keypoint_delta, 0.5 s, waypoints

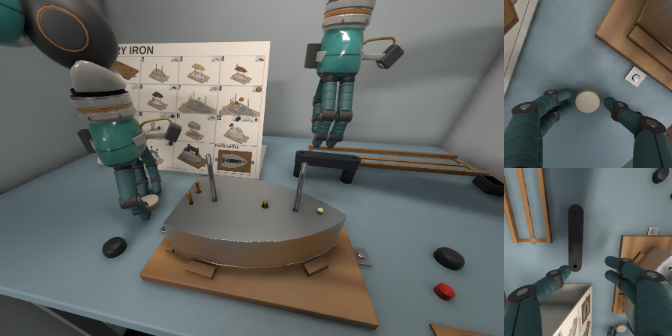R 127 108 300, 0 100 0, -12 -1 -99, 49, tips 0 -33 145, 12 32 147, -12 33 147. L -190 208 228, 0 100 0, 33 0 -94, 45, tips 0 32 146, 12 -31 147, -12 -30 146. Base. Head -8 32. Camera 225, 0 53 85, 100 0 0

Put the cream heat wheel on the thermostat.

R500500500499500496500500505t500500500i500500500m500499500 L500501501490500528511500468t500479495i500517497m500517498 B500500500 E500500
